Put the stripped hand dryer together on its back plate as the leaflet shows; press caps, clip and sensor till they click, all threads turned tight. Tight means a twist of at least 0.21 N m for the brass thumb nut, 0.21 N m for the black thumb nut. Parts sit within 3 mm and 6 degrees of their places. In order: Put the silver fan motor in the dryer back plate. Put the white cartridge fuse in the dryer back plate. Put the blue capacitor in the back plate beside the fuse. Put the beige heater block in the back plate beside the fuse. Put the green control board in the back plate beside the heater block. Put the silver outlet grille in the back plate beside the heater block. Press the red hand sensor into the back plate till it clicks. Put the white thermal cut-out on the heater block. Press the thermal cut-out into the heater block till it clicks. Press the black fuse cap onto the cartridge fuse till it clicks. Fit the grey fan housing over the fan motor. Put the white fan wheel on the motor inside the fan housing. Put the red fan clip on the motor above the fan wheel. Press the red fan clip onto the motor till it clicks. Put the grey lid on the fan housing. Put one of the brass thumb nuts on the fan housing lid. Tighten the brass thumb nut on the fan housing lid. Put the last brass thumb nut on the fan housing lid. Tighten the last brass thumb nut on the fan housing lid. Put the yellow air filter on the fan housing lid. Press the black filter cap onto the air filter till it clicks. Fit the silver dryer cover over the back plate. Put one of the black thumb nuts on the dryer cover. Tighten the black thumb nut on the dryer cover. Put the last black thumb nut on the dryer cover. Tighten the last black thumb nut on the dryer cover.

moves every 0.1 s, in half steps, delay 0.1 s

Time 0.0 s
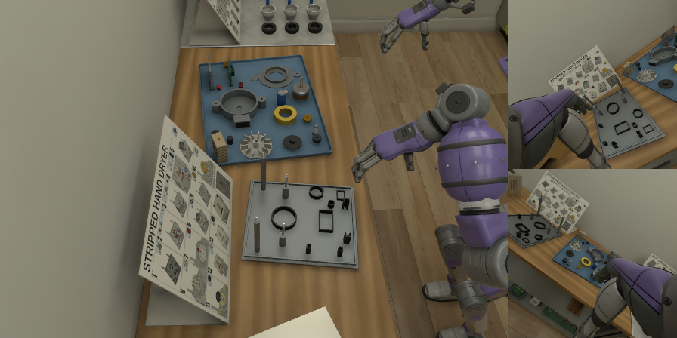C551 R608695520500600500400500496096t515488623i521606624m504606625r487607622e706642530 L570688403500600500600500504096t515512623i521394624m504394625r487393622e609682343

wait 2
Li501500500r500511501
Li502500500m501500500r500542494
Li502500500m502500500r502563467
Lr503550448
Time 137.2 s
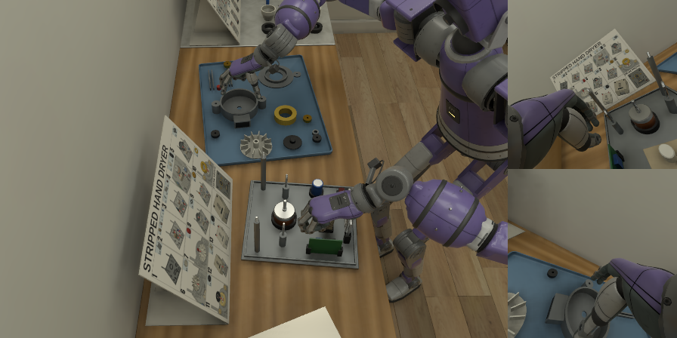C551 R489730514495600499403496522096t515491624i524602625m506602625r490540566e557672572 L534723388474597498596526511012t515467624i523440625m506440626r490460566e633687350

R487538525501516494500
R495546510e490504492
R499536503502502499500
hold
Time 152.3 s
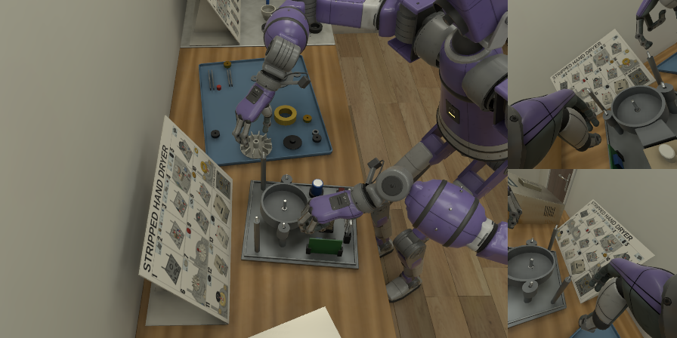C551 R500714454501600498423499436054t515513624i523583626m506580626r490540566e535674544 L534723388474597498596526511012t515467624i523440625m506440626r490460566e633687350

R498510546503508501500t500504500m500495500
R501514547503508501500t500504500i500495500m500497500
R503518546502510499500i500498500
R505518544502510499500t501512498i499493499m500494498r500500498
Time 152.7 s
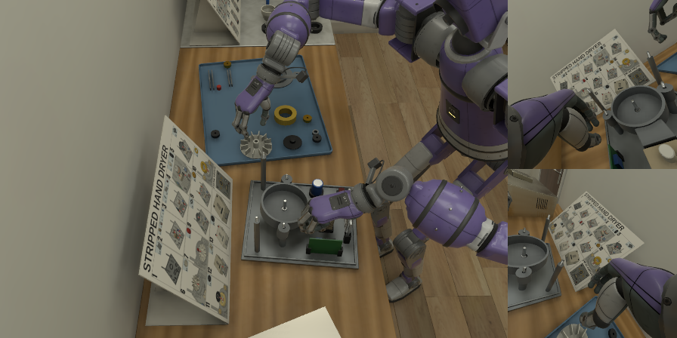C551 R499716463500600498420499440044t515517624i524578626m506575626r490540566e539675551 L534723388474597498596526511012t515467624i523440625m506440626r490460566e633687350

R505520544503510501500t500503500i500495500m500495500r499500500
R505524544501508502500t500503500i500495500m500496500r500500501
R505532544500508500500t499501501i500496500m500497501r500500501
R503548538502506499500i500496500e522500527
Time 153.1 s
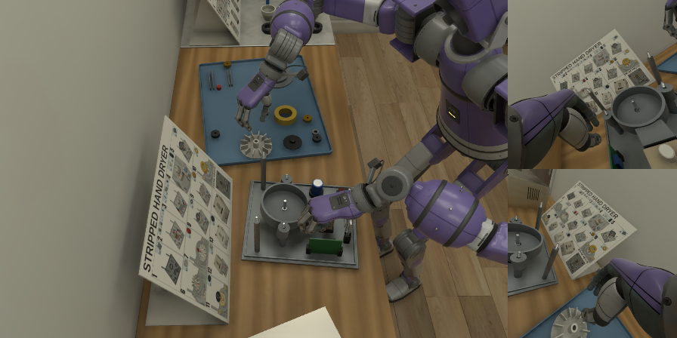C551 R500720472500600499416500446033t515523624i524572625m506570625r490540566e544675558 L534723388474597498596526511012t515467624i523440625m506440626r490460566e633687350

R502566529503506501500t500505499i500497499m500497499r500500499e515506516
R501570516t501514496i499493498m500492497r500500497
R502564506t500503500i500499500m500498500r501500500
R501538502t500505499i500498500m500498500r500500499
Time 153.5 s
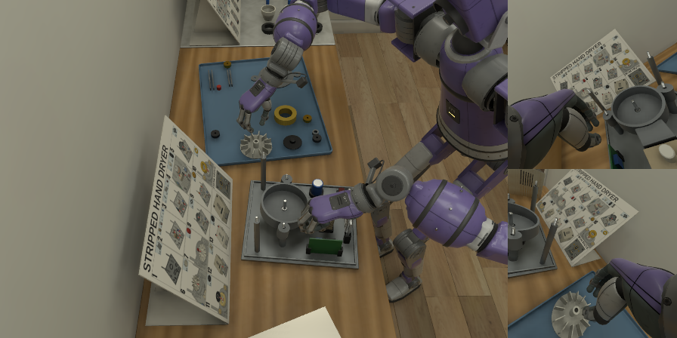C551 R501732479500600500414500449021t515530623i523566624m506565624r490540565e547676562 L534722388474597498596526511012t515467624i523440625m506440626r490460566e633687350

R500514500t499493502i501503501m500504501r500500502
Rm500503501
hold
hold
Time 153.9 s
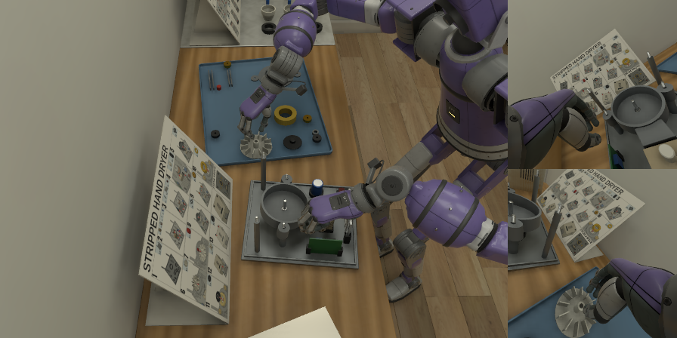C551 R501737479500600500414500449023t515529624i524567625m506566625r490540566e548678562 L534723388474597498596526511012t515467624i523440625m506440626r490460566e633687350

R500514500
R500530500
R500540500499500498500
R500538500
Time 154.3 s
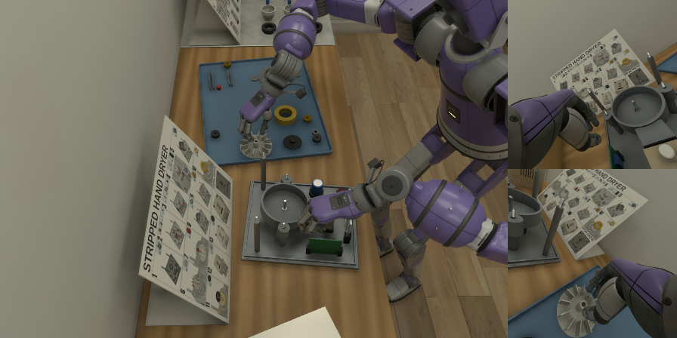C551 R501741479500600500414500449025t514527624i524567625m506567625r490540566e547679562 L534723388474597498596526511012t515467624i523440625m506440626r490460566e633687350

R501536502
R501532502
R500518500
Rt501499500
